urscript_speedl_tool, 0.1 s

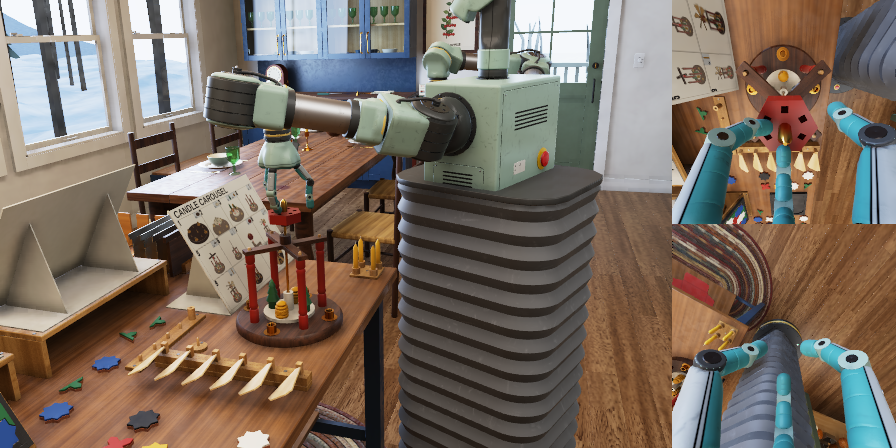R 293 316 1814, 0 100 0, 96 0 -29, 44, tips 0 -30 146, 26 15 147, -26 15 147. L -134 372 1345, 1 100 1, 98 -1 19, 56, tips 0 63 149, 20 -12 146, -19 -12 146. Base. Camera 672, -1 30 95, 100 3 0

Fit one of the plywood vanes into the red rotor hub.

speedl(in_tool([0.000, 0.000, 0.000, 0.00, 0.00, 0.00]), a=5) # right
rq_move(176) # right
set_thumb([0.000, 0.000, 0.000]) # right
set_index([0.000, 0.000, 0.000]) # right
set_middle([0.000, 0.000, 0.000]) # right
speedl(in_tool([0.002, -0.001, -0.009, 0.00, 0.00, 0.00]), a=5) # left
rq_move(139) # left
set_thumb([0.000, 0.044, -0.013]) # left
set_index([0.000, 0.000, 0.000]) # left
set_middle([0.000, 0.000, 0.000]) # left
set_base([0.000, 0.000, 0.00])
